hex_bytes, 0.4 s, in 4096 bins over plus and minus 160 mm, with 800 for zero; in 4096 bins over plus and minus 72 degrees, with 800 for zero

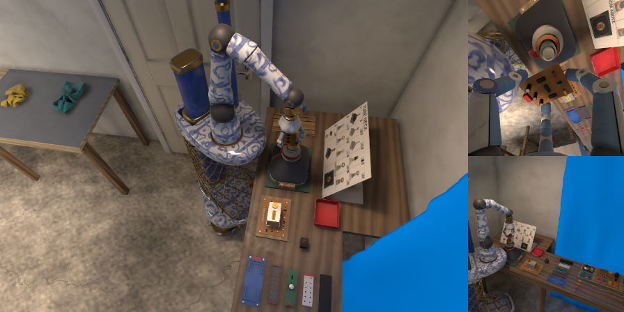R 150 1051 748, -1 100 0, 32 0 -95, 67, tips 0 -40 147, 36 21 147, -37 21 147. Base. Camera 1366, -7 84 53, 100 8 0

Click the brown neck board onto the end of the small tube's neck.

9987258298008008008BA800800800800800800800800800800800800
